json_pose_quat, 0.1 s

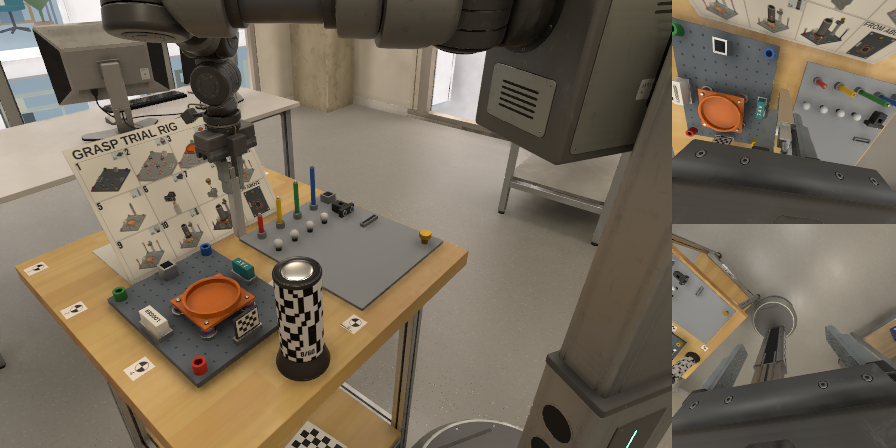R 330 -201 489, 0 0 -100, 0 -100 0, 110. L 411 528 192, 0 -1 -100, 48 -88 1, 19. Base. Camera -428 604 601, 80 -28 -53, -34 -94 -1
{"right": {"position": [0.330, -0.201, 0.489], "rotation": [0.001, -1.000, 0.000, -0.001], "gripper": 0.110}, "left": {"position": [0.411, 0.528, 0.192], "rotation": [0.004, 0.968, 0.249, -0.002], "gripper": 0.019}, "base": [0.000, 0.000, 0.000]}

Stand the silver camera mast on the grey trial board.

{"right": {"position": [0.330, -0.202, 0.489], "rotation": [0.001, -1.000, 0.000, -0.002]}, "left": {"position": [0.402, 0.583, 0.196], "rotation": [0.002, 0.968, 0.250, 0.000], "gripper": 0.000}}
